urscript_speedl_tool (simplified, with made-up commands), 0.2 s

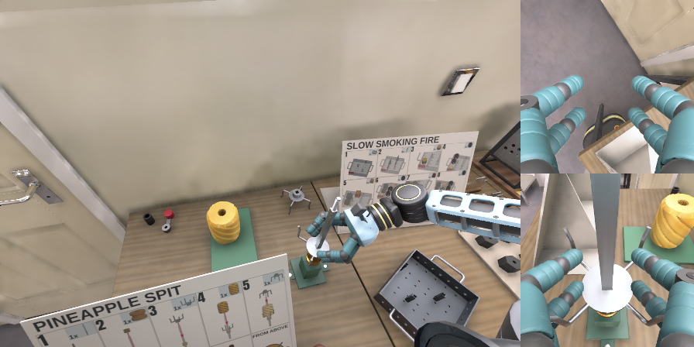R 141 500 238, -86 48 -20, -23 0 97, 45, tips 19 -30 131, 19 30 131, -19 32 131, -19 -32 131. L -580 349 62, -33 94 13, 38 0 92, 44, tips 18 30 131, 19 -30 131, -19 -30 131, -19 30 131. Base. Head -13 47. Camera 688, 0 73 68, 100 0 0

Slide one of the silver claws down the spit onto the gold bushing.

right: speedl(in_tool([-0.052, 0.003, 0.029, 0.00, 0.00, 0.00]), a=5)
right: rq_move(152)
right: set_thumb([0.000, 0.000, 0.000])
right: set_index([0.000, 0.000, 0.000])
right: set_middle([0.000, 0.000, 0.000])
right: set_ring([0.000, 0.000, 0.000])
left: speedl(in_tool([0.000, 0.000, 0.000, 0.00, 0.00, 0.00]), a=5)
left: rq_move(154)
left: set_thumb([0.000, 0.000, 0.000])
left: set_index([0.000, 0.000, 0.000])
left: set_middle([0.000, 0.000, 0.000])
left: set_ring([0.000, 0.000, 0.000])
set_base([0.000, 0.000, 0.00])
set_head([0.00, 0.00])
